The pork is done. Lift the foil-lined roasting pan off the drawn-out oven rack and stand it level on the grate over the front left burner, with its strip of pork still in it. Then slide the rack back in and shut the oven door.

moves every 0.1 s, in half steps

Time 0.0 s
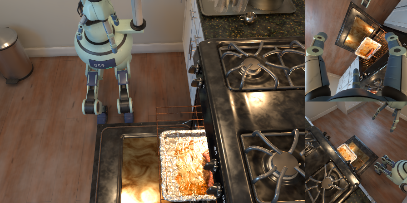C553 R446656443501600500600499503142t500418647i571541647m429541647e417616521

Rt500501500i499500500m501500500
R509510495500506497500t500511500i490494500m510494500
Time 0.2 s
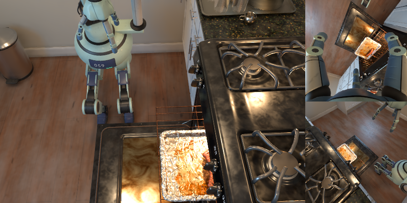C553 R446656443501600500600499503142t500419647i570540647m430540647e417616521

R523524487501516493500t500508503i489494504m511494504
R537540479504528488500t500503499i497498499m503498499
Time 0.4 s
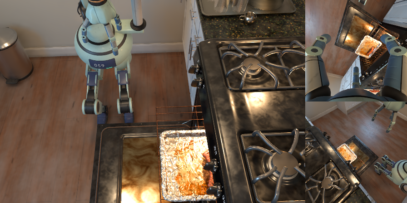C553 R450660441504600501600496495129t500426648i562536649m438536649e417616520

R547552473507536485500t500500499i499499499m501499499
R552560470506544482500i501500498m499501498
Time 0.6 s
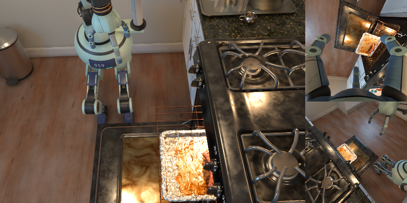C553 R455666438510599503597491480129t500426647i562536647m438536647e419617517

R558566469509550479500t500503500i498499499m501499499
R561572472513552480500t500504501i495497501m505497501
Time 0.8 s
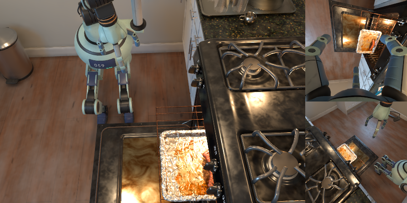C553 R462673435518598504591485461127t500427647i561535647m438536647e420619514

R559572470515554481500t500517502i479488502m522488502
R557572473516556482500t500501500i499500500m501500500
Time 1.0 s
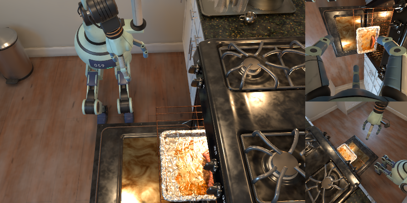C553 R469681431525597506579483442106t500436648i551529649m449530649e422620510

R553570475516554482500t500508500i490495500m510494500
R549570477518554484500t500493498i511506498m489506498
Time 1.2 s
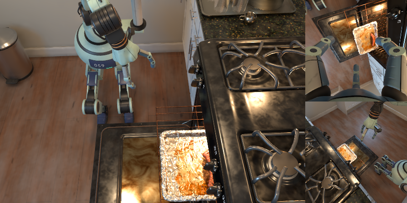C553 R475689429532594507565483426106t500436648i551530648m449530648e423622506

R546570478522554485500
R542570479523554487500
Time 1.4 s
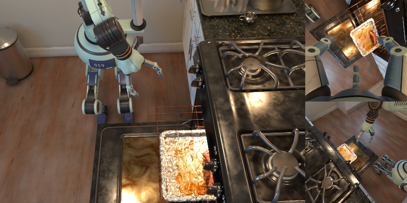C553 R480696426538592508547488413120t500431647i559534647m442534647e425625502

R539570480523554487500
R535570482524552489500t500499500
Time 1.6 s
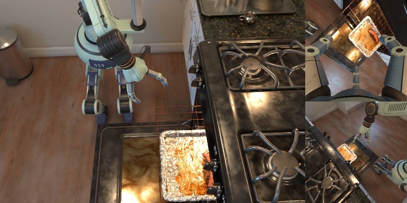C553 R484704424544590508529495404124t500430647i561535647m440535647e426627499

R531572484525552491500
R530572485525554491500
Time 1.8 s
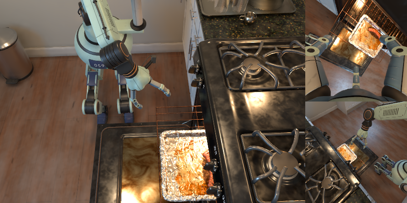C553 R488712422548588508509504400124t500430647i561535647m439535647e427629495

R526570487526554493500
R523574487528552494500
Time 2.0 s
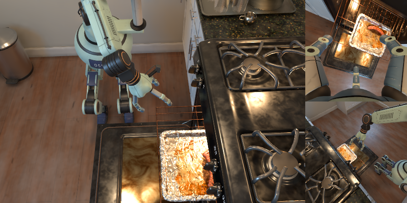C553 R491720421551586507489515402124t500430647i561535647m439535647e429632492

R520576488527552495500
R516576492527552495500
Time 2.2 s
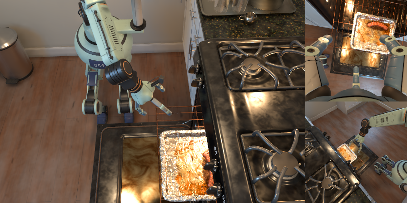C553 R493728419554584506470526408124t500430647i561535647m439535647e430635488

R512576494528550497500
R509578495528550500500
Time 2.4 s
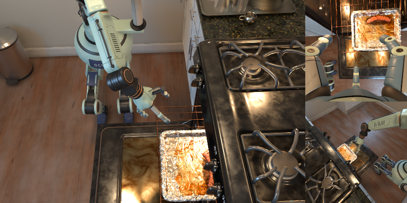C553 R494737419556583505454536419124t500430647i561535647m439535647e431638485

R508578496528552500500
R504580501528552500500
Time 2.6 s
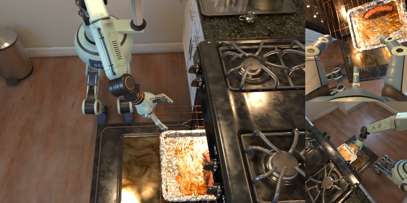C553 R495745418557582504439545435124t500430647i561535647m439535647e433642482

R500582503529550502500
R498580503528550504500
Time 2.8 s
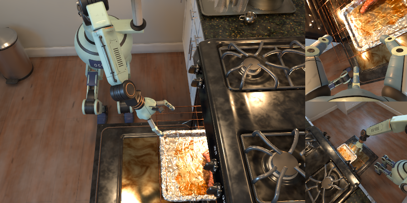C553 R495755419556583502428550453124t500430647i561535647m439535647e434645478

R495582506528550504500
R493578509526546503500
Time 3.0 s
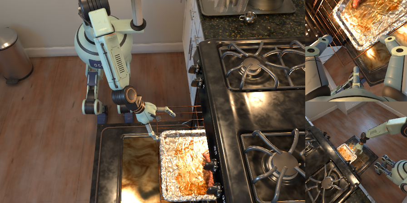C553 R494764419555583501420554473124t500430647i561535647m439535647e435649476

R491570511523542503500
R490556510518534504500
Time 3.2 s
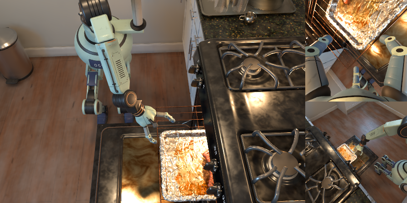C553 R493771420555584500417554490124t500430647i561535647m439535647e436653473

R491544508515526504500
R494530508510518503500
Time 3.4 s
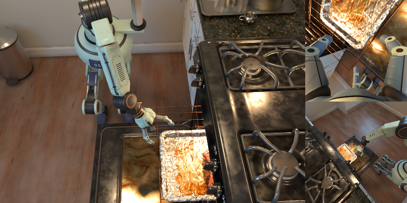C553 R492775421553585500415553500124t500430647i561535647m439535647e436655472

hold
hold
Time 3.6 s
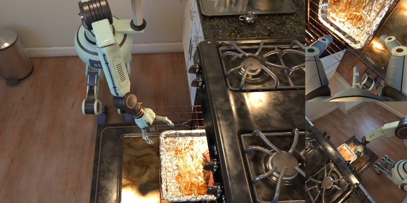C553 R492776421553585499415553502124t500430647i561535647m439535647e437655472

hold
R501506498
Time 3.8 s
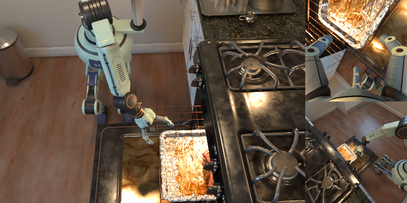C553 R492776421553585499415553502124t500430647i561535647m439535647e437655472

R501522498e501520496
R500538497e499534494
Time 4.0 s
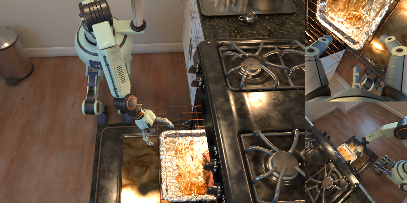C553 R492780421553585499415553502124t500430647i561535647m439535647e437657471

R500544500e499540494
R500538500e499534494
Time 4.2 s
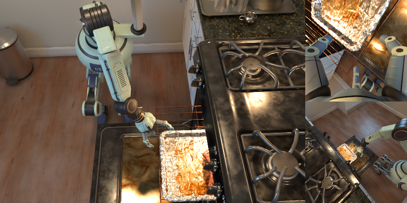C553 R492785421553585499415553502124t500430647i561535647m439535647e437662470

R499530502e500528497
R499518502
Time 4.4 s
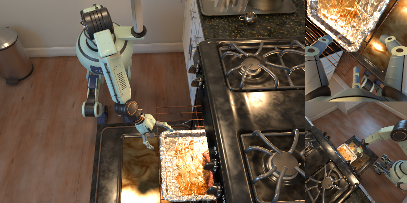C553 R492788421553585499415553502124t500430647i561535647m439535647e437665470

hold
hold
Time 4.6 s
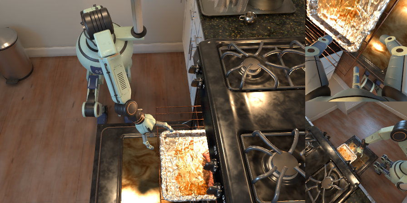C553 R492787421553585499415553502124t500430647i561535647m439535647e437665470

hold
hold
